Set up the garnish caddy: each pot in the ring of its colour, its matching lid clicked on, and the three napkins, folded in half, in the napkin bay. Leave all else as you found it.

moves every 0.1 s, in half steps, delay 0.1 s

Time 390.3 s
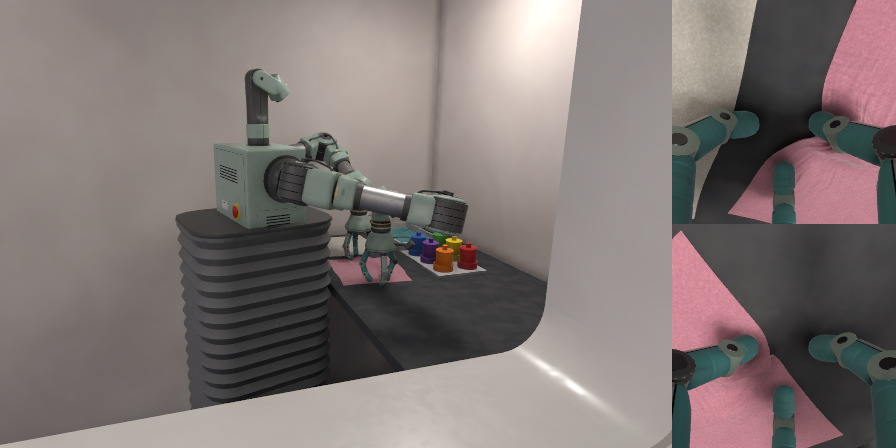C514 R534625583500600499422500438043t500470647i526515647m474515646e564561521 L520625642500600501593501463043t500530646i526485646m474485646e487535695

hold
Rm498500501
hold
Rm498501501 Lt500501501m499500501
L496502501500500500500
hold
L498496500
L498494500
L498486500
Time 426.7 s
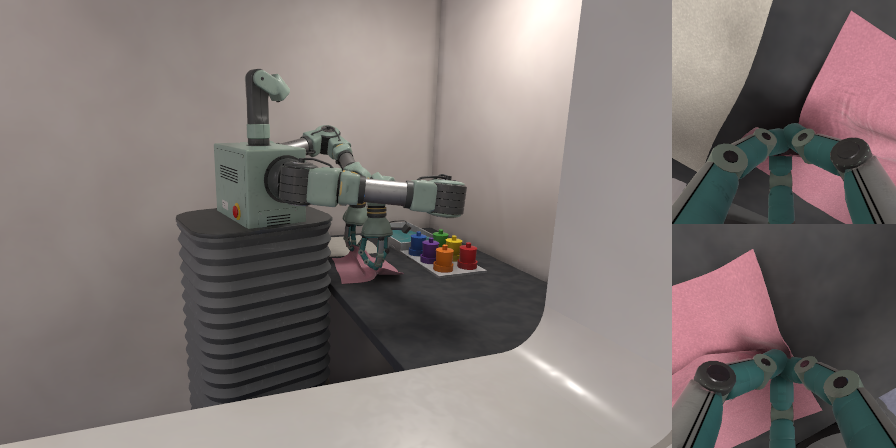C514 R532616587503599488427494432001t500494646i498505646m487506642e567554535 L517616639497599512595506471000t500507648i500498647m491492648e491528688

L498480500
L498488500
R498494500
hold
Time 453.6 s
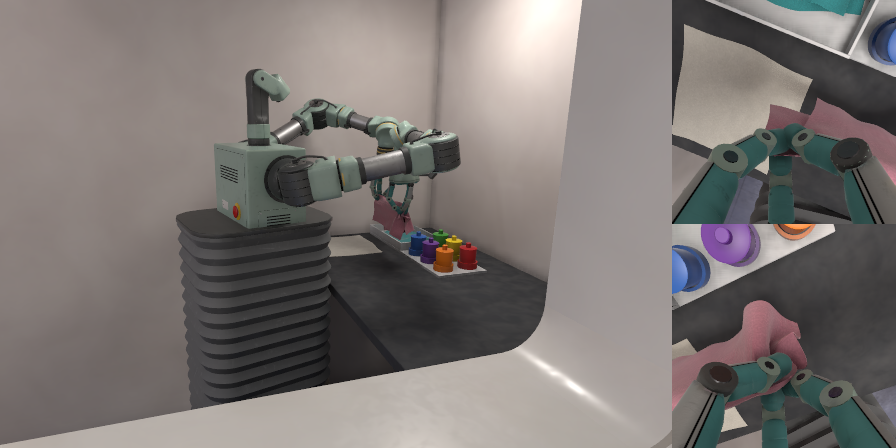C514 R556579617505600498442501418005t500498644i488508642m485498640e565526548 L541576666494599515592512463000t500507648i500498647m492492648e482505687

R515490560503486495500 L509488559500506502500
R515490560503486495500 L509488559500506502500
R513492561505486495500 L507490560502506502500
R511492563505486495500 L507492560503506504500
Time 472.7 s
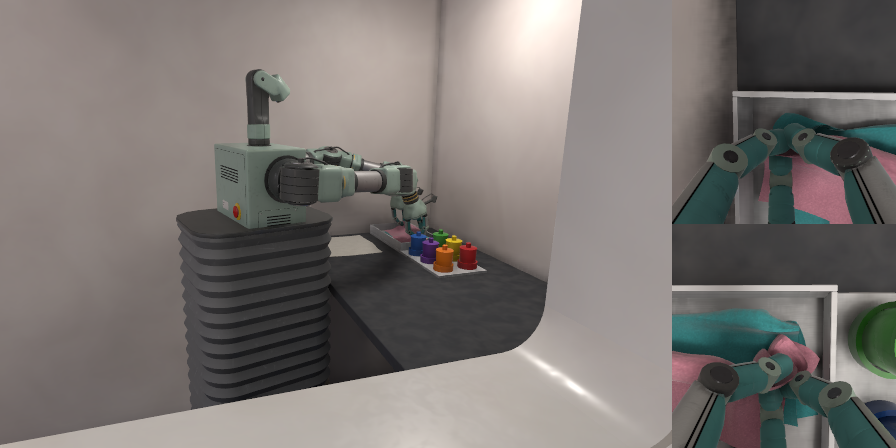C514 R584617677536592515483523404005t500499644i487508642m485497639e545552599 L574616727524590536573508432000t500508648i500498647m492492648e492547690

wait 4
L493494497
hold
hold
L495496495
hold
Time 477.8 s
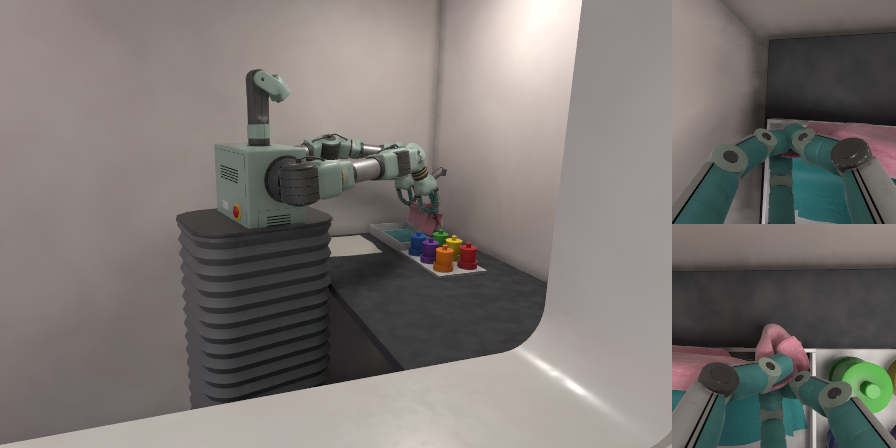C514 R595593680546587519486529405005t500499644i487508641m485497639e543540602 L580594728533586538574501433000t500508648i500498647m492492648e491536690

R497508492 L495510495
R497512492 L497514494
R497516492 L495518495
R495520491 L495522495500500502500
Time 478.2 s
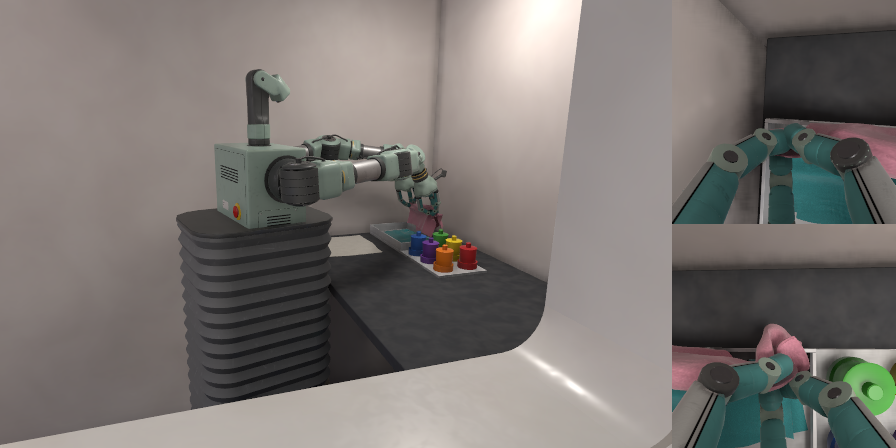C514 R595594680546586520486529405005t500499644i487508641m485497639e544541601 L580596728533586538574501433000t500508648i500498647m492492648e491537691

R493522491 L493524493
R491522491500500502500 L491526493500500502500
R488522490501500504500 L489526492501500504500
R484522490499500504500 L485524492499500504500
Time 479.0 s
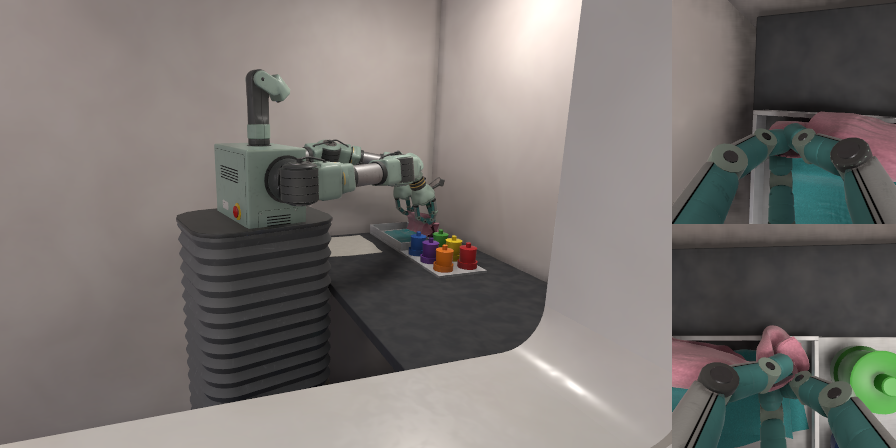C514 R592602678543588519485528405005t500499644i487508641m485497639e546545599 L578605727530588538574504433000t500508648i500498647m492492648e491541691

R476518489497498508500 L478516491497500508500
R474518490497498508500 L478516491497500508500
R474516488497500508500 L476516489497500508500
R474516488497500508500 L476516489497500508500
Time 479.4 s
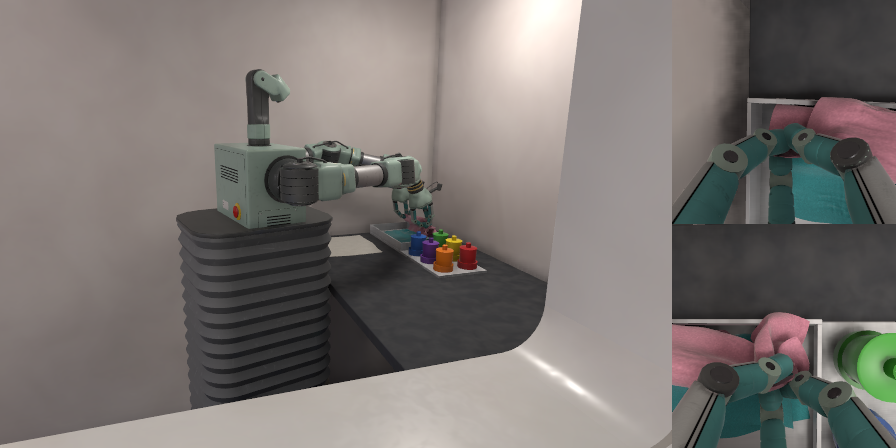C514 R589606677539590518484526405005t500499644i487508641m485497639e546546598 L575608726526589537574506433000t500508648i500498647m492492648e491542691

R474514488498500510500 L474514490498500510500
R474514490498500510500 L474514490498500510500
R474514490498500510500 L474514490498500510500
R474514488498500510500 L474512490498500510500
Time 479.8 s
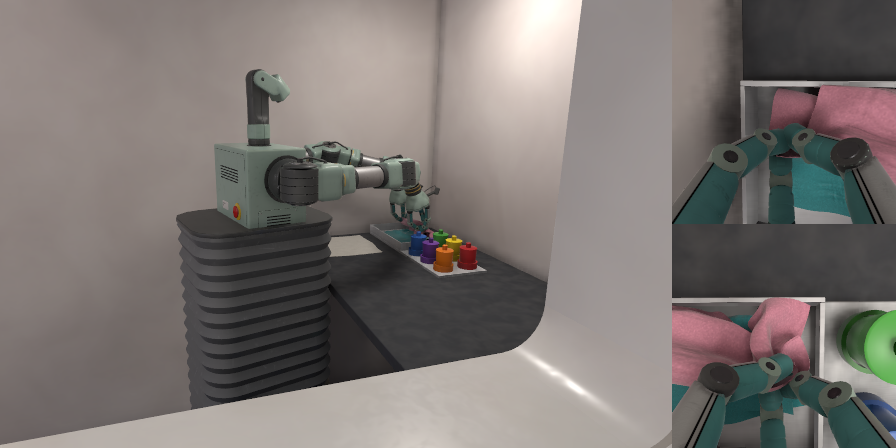C514 R585609676534592516483523404005t500499644i487508641m485497639e547547598 L572611725521591535573509432000t500508648i500498647m492492648e490543692

R474514488498500510500 L475512492498500510500
R474512488498498510500 L475510492498500510500
R472510488496498511500 L474510490498500510500
R472510488496500513500 L474510490496500513500
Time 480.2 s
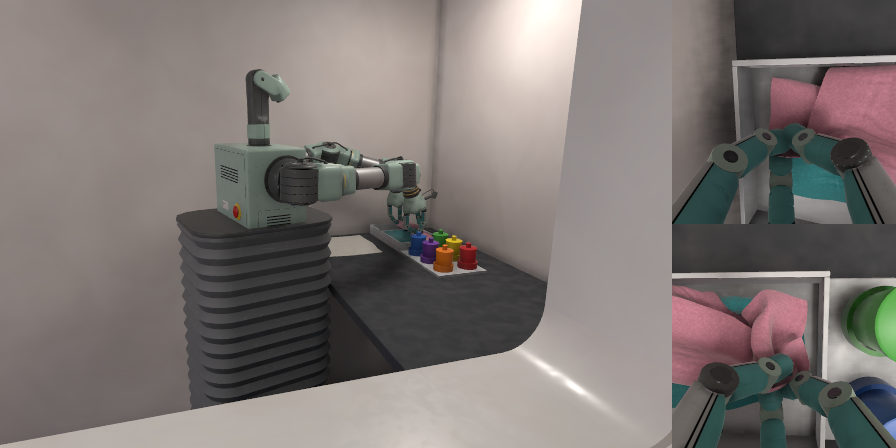C514 R580612675529595515481521404005t500499644i487508641m485497639e547548597 L568614724515593534572513432000t500508648i500498647m492492648e490543692

R472508488496500513500 L474508490496500513500
R472508488496500513500 L474508490496500513500
R472508488496500515500 L472506490498498512500
R472508488496500513500 L474506490498498510500
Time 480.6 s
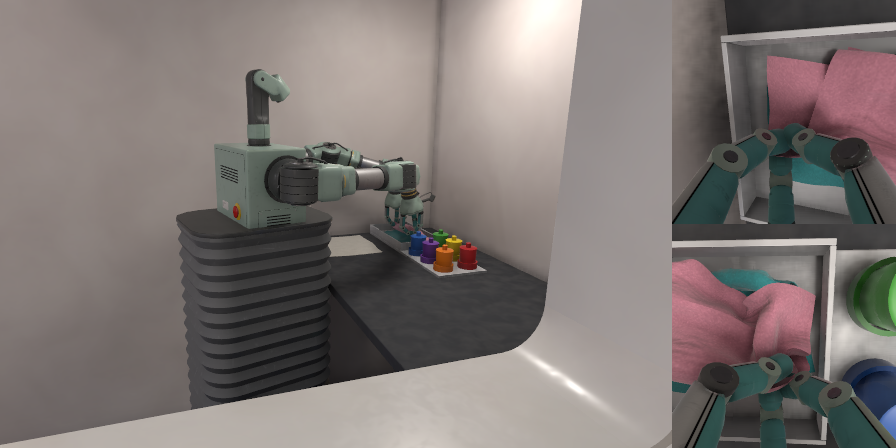C514 R576614674522597513480517403005t500499644i487508641m485497639e547549597 L564616723509594532571516432000t500508648i500498647m492492648e490543692

R476506489498500512500 L476504489498498510500
R478504489498500510500 L478502491497500508500
R482502490497500508500 L483502492497500508500
R487502492 L485502494
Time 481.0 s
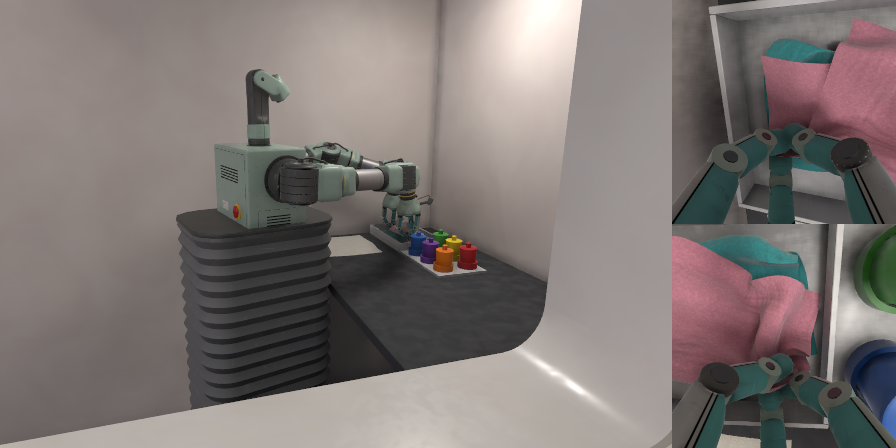C514 R572616672515598511479514403005t500499644i487508641m485497639e547550597 L560617722503595530571519432000t500508648i500498647m492492648e490543692

R489500494499498504500 L489500494499500504500
hold
hold
L495496497
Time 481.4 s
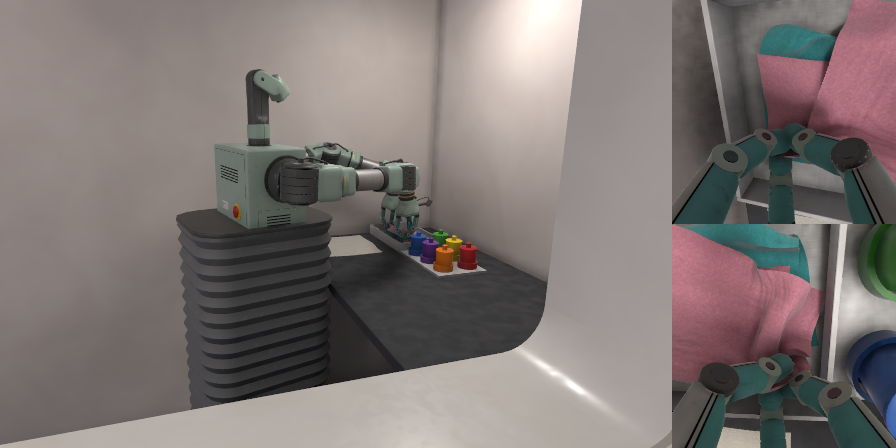C514 R570617672512599509479512403005t500499644i487508641m485497639e547550597 L559618722500596529570520432000t500508648i500498647m492492648e490544692

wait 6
Lt500478486i478514480m525518479
Lt500493493i494505492m511509490
Lt500513499i514493499m493499497
Lt500515499i521489500m486495499
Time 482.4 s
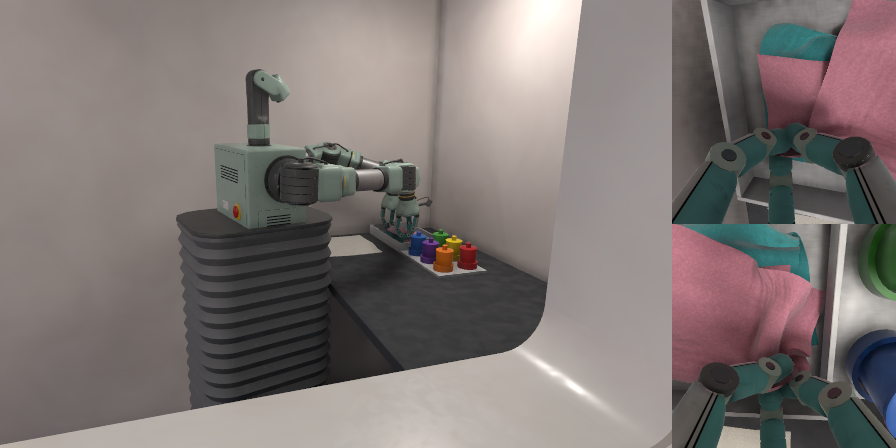C514 R570616672512599509480512403005t500499644i487508641m485497639e547550597 L559618722500596529570520432000t500509647i501499645m492492647e490543692

Lt500514500i523486502m484495500
Li516490502m489495501
Li506496501m496498501
Li500500501
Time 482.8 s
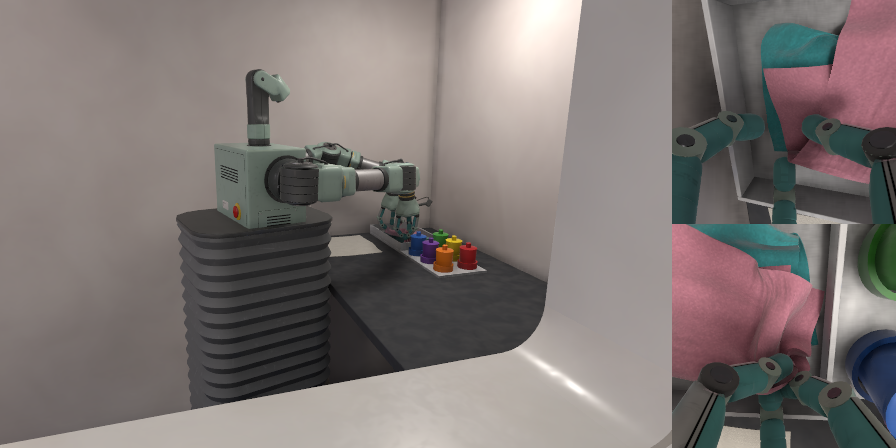C514 R570616672512599509480512403005t500499644i487508641m485497639e547550597 L559618722500596529570521432035t500524647i523487646m478488646e490544692

Li498501500
Lm501500500
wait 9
L493492495500500502500
L491488495
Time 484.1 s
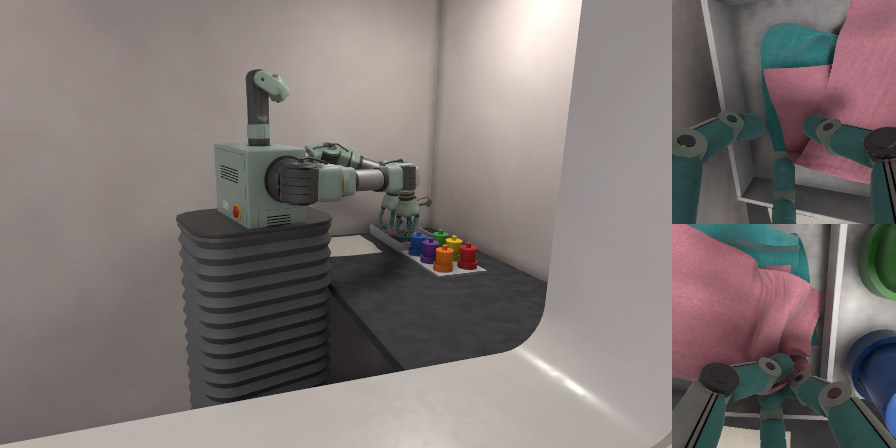C514 R570616672512599509480512403005t500499644i487508641m485497639e547550597 L559618722500596529570520432034t500525647i522487647m478487647e490544692

L489482494499500504500
L487478494499500504500
L487474492499498506500
L486470490499498504500
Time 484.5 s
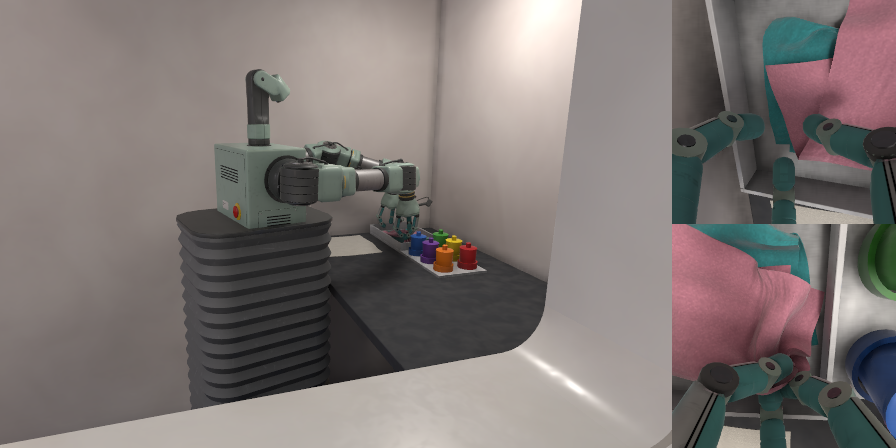C514 R570616672512599509480512403005t500499644i487508641m485497639e547550597 L557616721498596528570521432034t500525647i522487647m478487647e490542692

L490466489
L493466491
L499466492
L503466492499502496500
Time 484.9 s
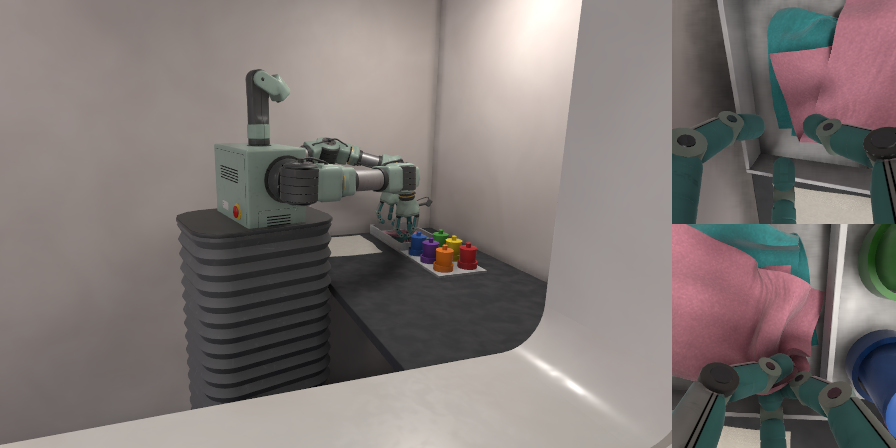C514 R570616672512599509480512403005t500499644i487508641m485497639e547550597 L556611720496596528570522432034t500525647i522487647m478487647e490539692

L509470491499502494500
L515474490499502490500
L521480491501500490500
L523486491500500488500
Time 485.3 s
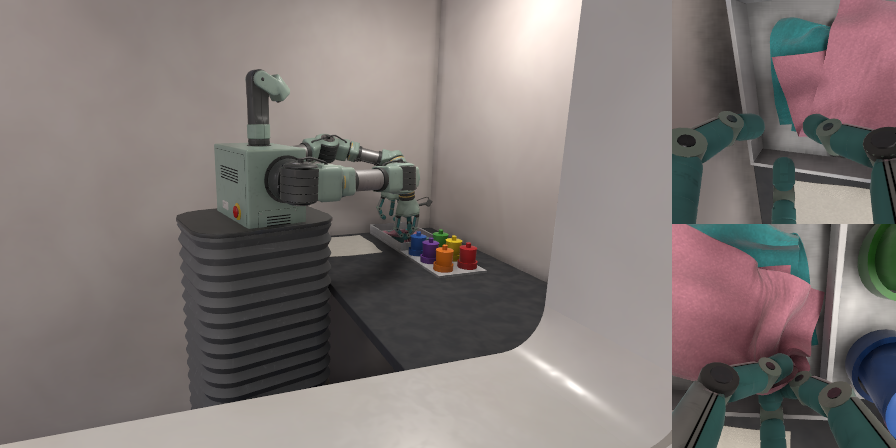C514 R570616672512599509480512403005t500499644i487508641m485497639e547550597 L558607720499596527570520431034t500525647i522487647m478487647e489536692

L527492490502500486500
L527496490502500486500
L527496492502502486500
L527496492500502486500
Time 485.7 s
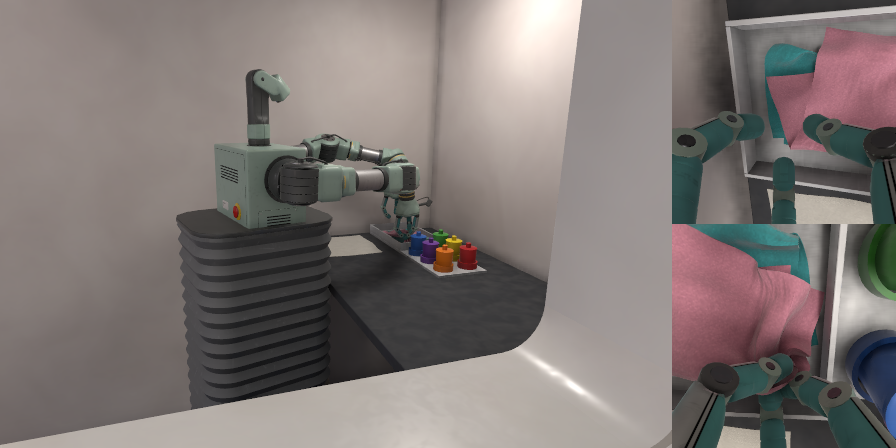C514 R570616672512599509480512403005t500499644i487508641m485497639e547550597 L563606719506596528571515431034t500525647i522487647m478487647e489536692

L527496492500502486500
L525498492500500486500
L521498493502500488500
L517498493502500490500
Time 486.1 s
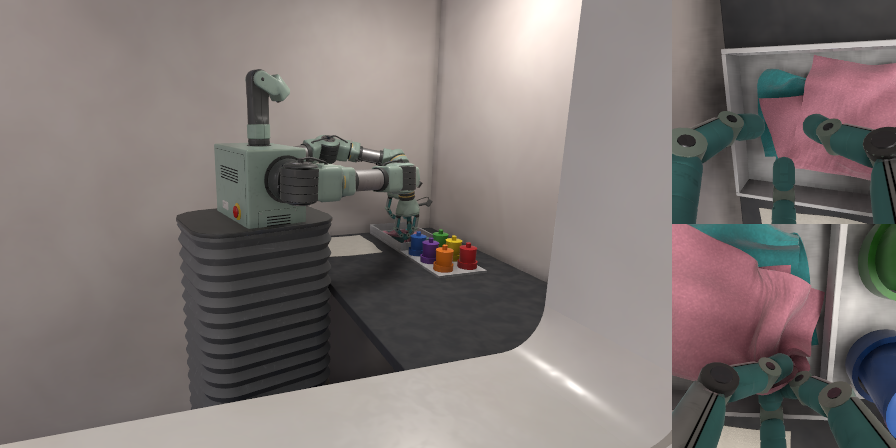C514 R570616672512599509480512403005t500499644i487508641m485497639e547550597 L568605718514595527572509431034t500525647i522487647m478487647e490537692

L513496492501500492500
L507496493
L503496495499500496500
hold
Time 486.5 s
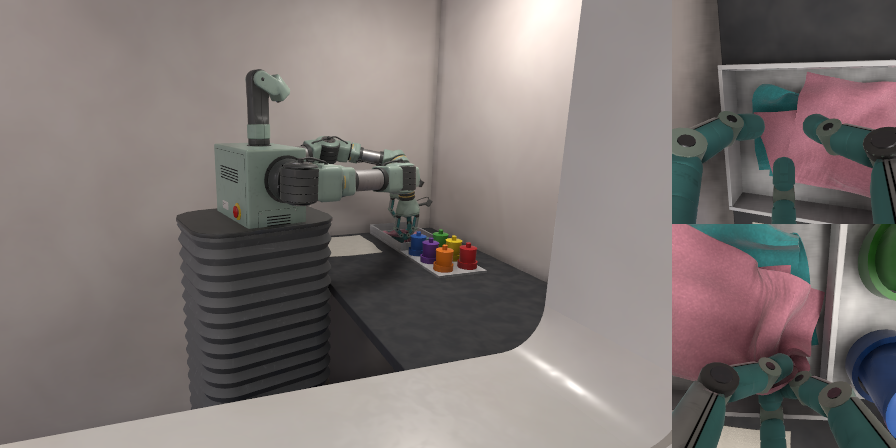C514 R570616672512599509480512403005t500499644i487508641m485497639e547550597 L571606717519594528572506431034t500525647i522487647m478487647e490538692

hold
hold
L497500496t500495500i496502500m504502500
L499502494t500494500i496503500m505503500
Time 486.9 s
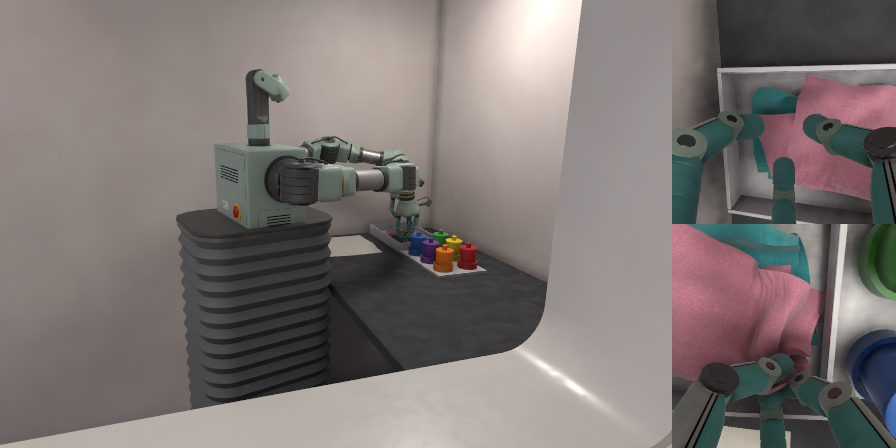C514 R570616672512599509480512403005t500499644i487508641m485497639e547550597 L571606717520594528572505431034t500525647i522487647m478487647e490538692

L501506494500502498500i496503500
L505508491499502496500t500495500i496503500m505503500
L507512491497502494500t500498500i498501500m502501500
L509516491497500494500t500494498i493504497m507504497
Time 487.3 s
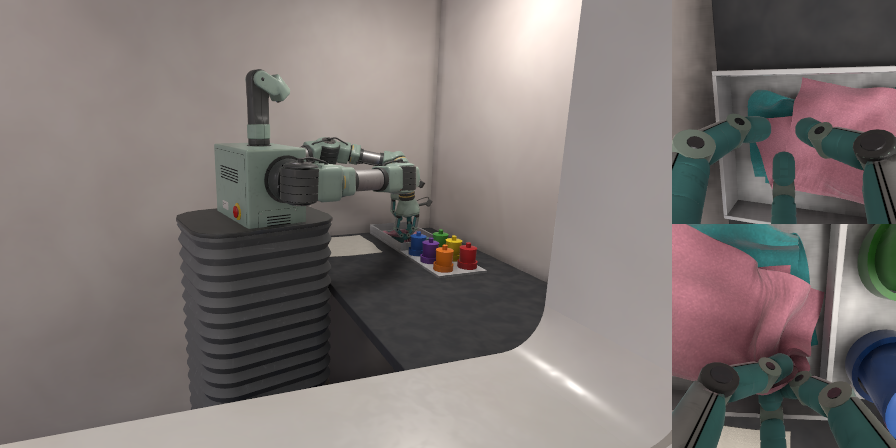C514 R570616672512599509480512403005t500499644i487508641m485497639e547550597 L572607717521594527572504430021t500518647i517491647m484490647e490539692

L509518491497502494500t500499500i497501500m502501500
L510520488497502492500t500495498i495503498m506504497
L510518488497502492500t500493496i491505495m509506495
L510518488497502492500t500501501i501499501m499500501
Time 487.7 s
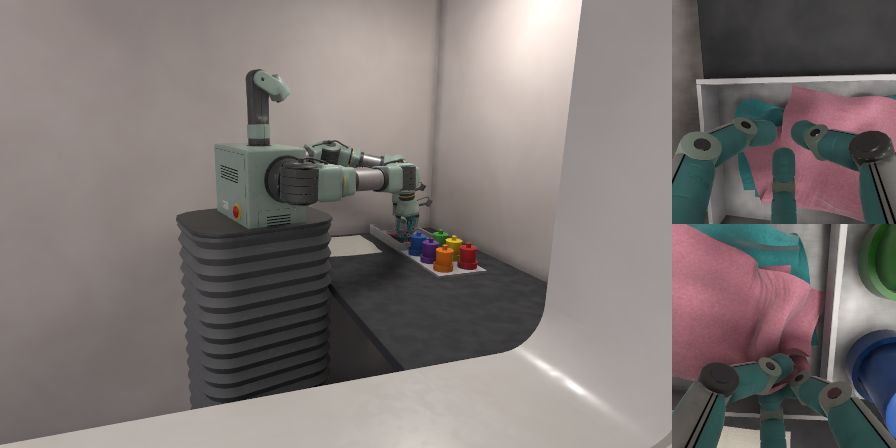C514 R570616672512599509480512403005t500499644i487508641m485497639e547550597 L575610716524594525571500430012t500514646i512493645m488493645e491542691

L509520491495500495500t500504502i503498502
L509520491497502494500
L507520491497500494500m497498501
L505522491
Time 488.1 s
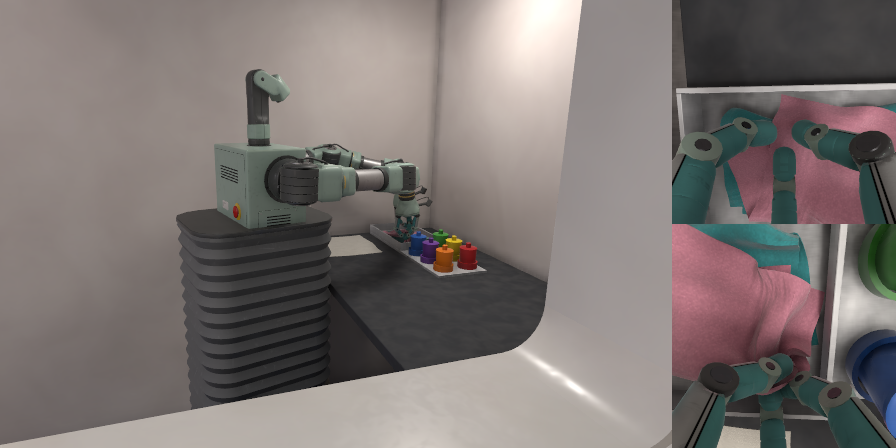C514 R570616672512599509480512403005t500499644i487508641m485497639e547550597 L577614714528593523571496429014t500516647i513492646m487493647e491545691

L501520494
L499516494
L497512496500502500500
L497508496
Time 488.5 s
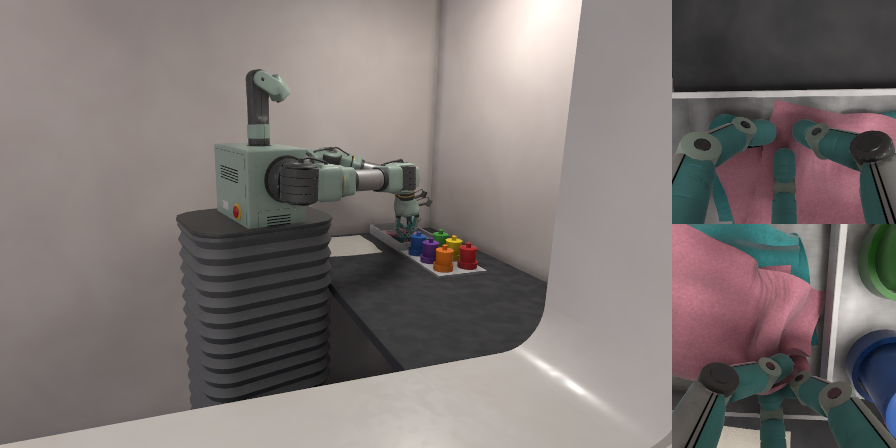C514 R570616672512599509480512403005t500499644i487508641m485497639e547550597 L578618714529593522571495430016t500516647i513492646m486492646e492548690

L495504497
hold
hold
hold
hold
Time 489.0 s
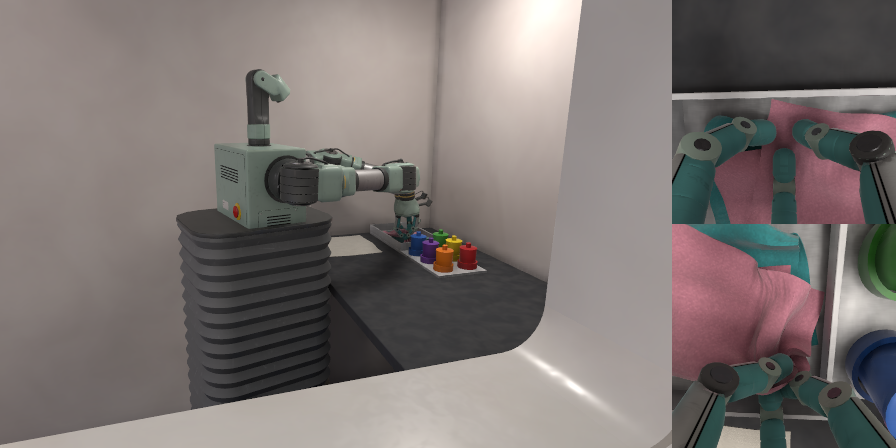C514 R570616672512599509480512403005t500499644i487508641m485497639e547550597 L578619714529593522570495429016t500516647i513492646m486492646e492549690

L497500496
L497502496
L497506496
L497506496
L497508496
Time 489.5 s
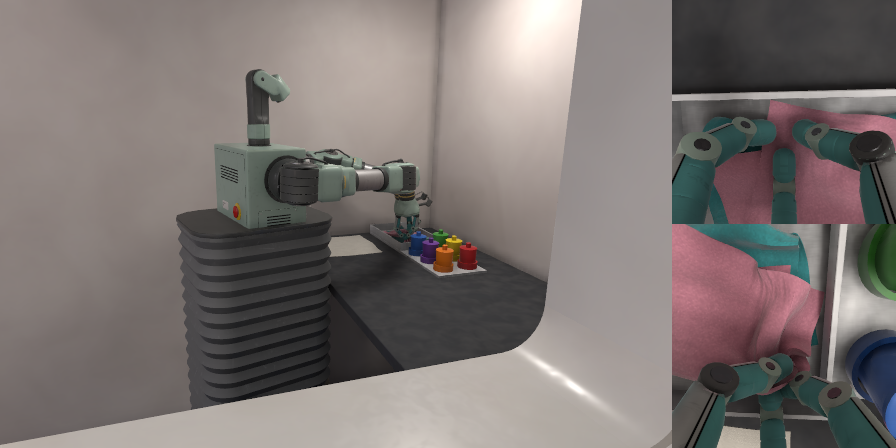C514 R570616672512599509480512403005t500499644i487508641m485497639e547550597 L578620714529593522570495429016t500516647i513492646m486492646e492550690

L497508496
R500498498 L495504497
hold
hold
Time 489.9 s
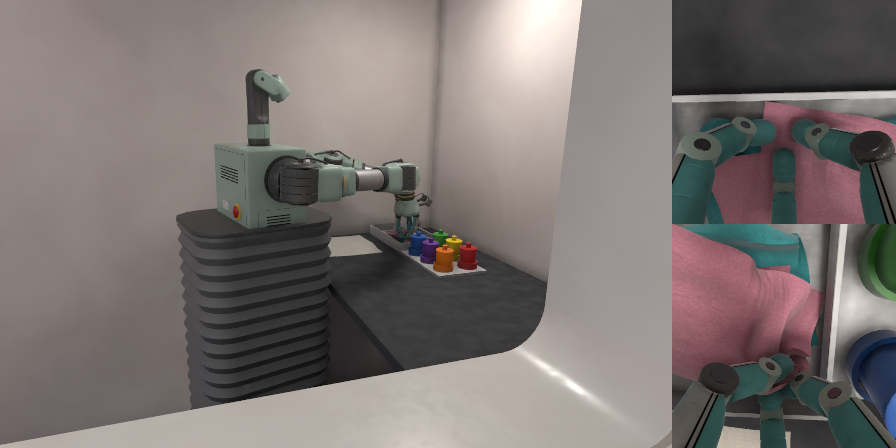C514 R570616672512599509480512403005t500499644i487508641m485497639e547550597 L578622714529593522570495429015t500516647i513492646m487492646e493551689

L495498497m499499501
hold
L495500497
hold
Lm498499501
hold
R497496496 Lm498499502
Lm498498502
hold
Lm497498502
L497500496
hold
Lm496498501
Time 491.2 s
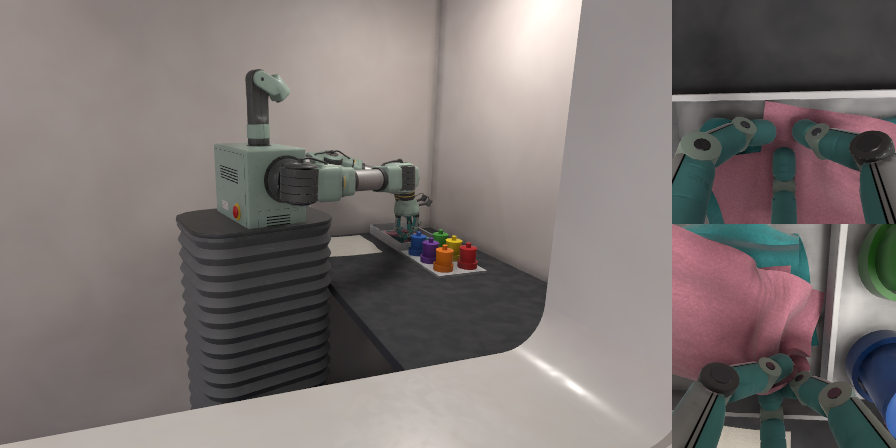C514 R570616672512599510480512403005t500499644i487508641m485497639e547550598 L578621714529593522570495429015t500516647i513492646m487493647e493551689

R497498496 Lm496497501
L496500499
L494500501
L492500503
L490500503502500502500
L489500506m497497502
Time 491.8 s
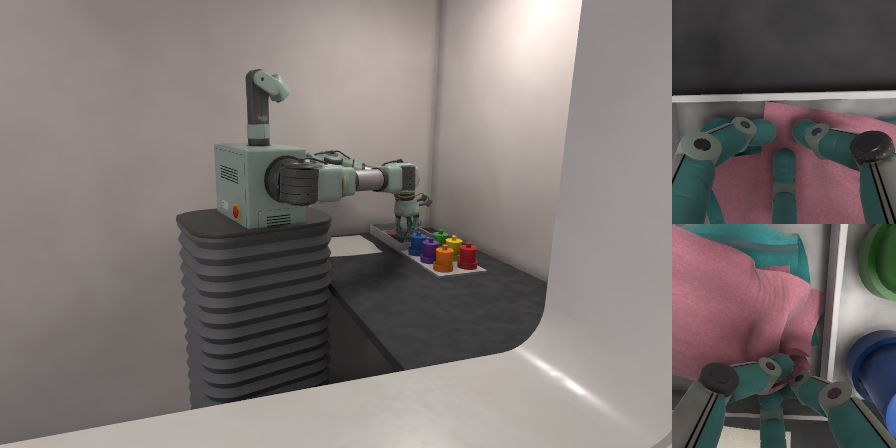C514 R570616672512599510480512403005t500499644i487508641m485497639e547550597 L578622715529593522570495429015t500516647i513492646m486493646e493551689

L489498506
L489500506502498502500m496496503
L489500506503498504500
L489500506
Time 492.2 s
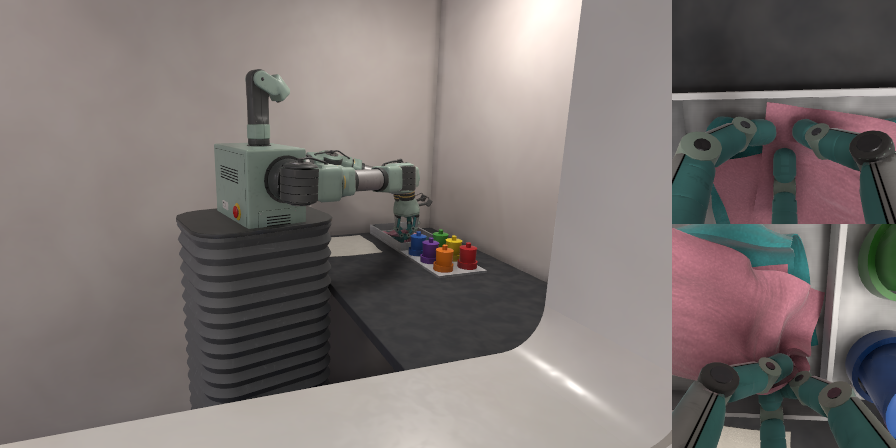C514 R570617672512599510480512403005t500499644i487508641m485497639e547550597 L577622716528593523570496429015t500516647i513492646m486493646e492551689

L491500505503500504500
L489500508m496495503
L489500508502500502500
L489500508502500502500
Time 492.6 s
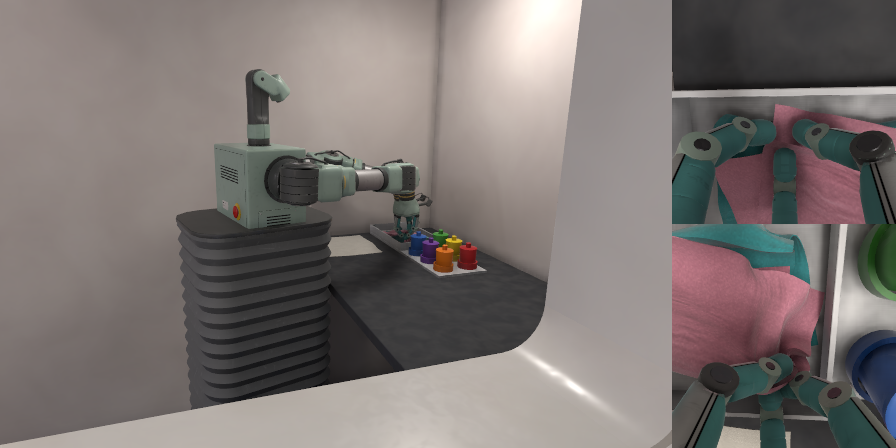C514 R570616672512599510480512403005t500499644i487508641m485497639e547550597 L577622717526594524571498429015t500516647i513492646m486493647e493551689

L489500508
L489500508503500504500
L489500506m496494502
L490500503
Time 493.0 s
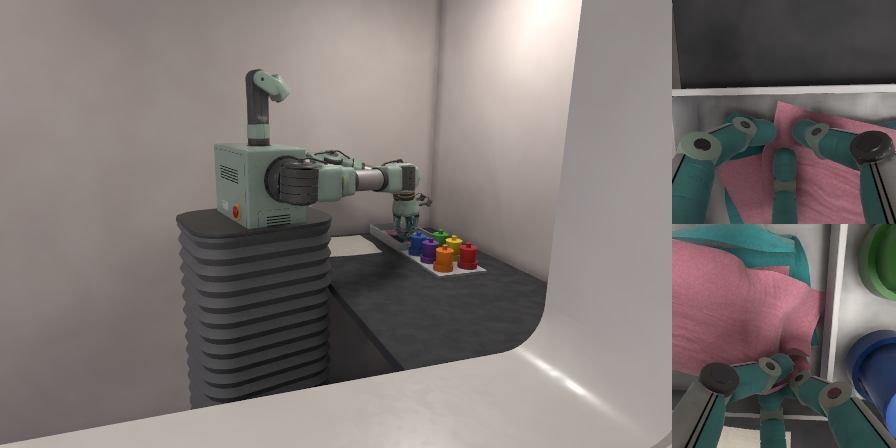C514 R570616672512599510480512403005t500499644i487508641m485497639e547550597 L576621719525594524571499429015t500516647i513492646m486493647e493551689

hold
L492500501
hold
Lm496494502
hold
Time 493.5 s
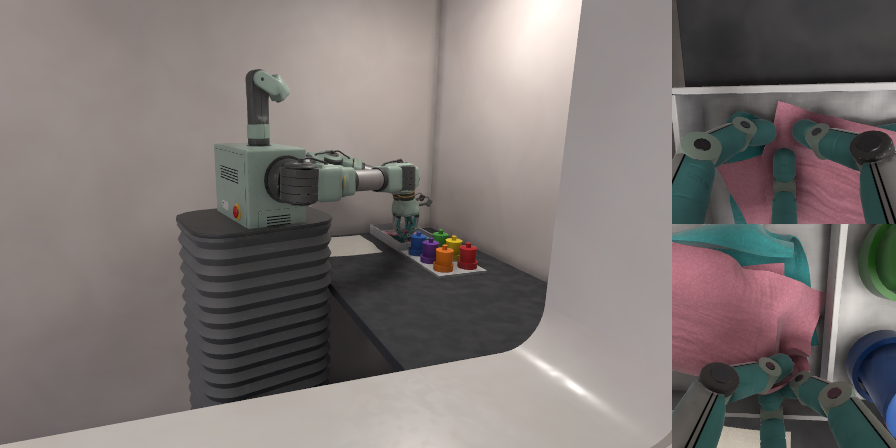C514 R570617672512599509480512403005t500499644i487508641m485497639e547550598 L575621719525594525571500429016t500516647i513492646m486492647e493551689

hold
L493496497
L494494499
L492490499
L492484499502500500500
L492480499504498499500m498497501
L492476499504498501500m499499500
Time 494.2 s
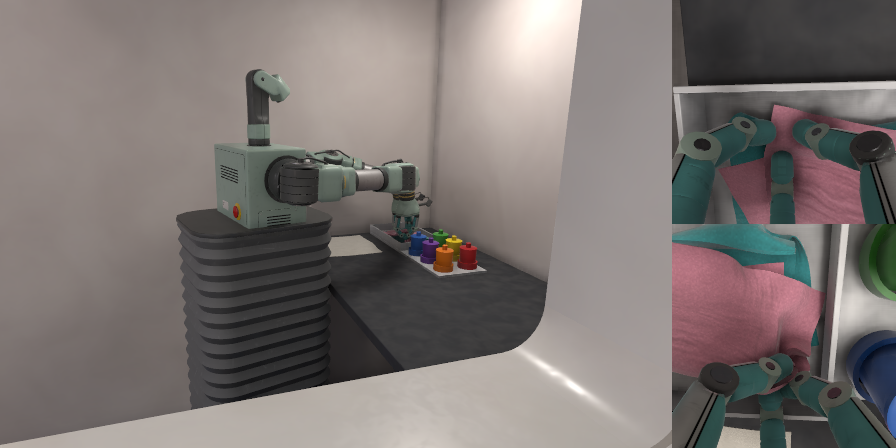C514 R570617672512599509480512403005t500499644i487508641m485497639e547550597 L575621720524594525571500429019t500516647i513492646m484488648e492550689

L488476502506496501500m502503499
L484480502508496503500m503505498
L481486507
L479492509506496501500
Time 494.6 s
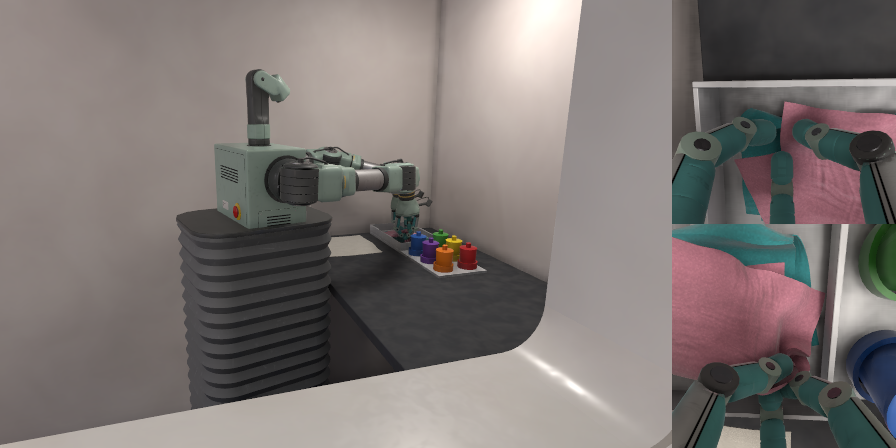C514 R570616672512599509480512403005t500499644i487508641m485497639e547550597 L573618721523593528572503431018t500516647i513492646m484489648e491547691

L477494509504496501500
L475498510504496501500
L477498509504496501500
L477498509504494499500
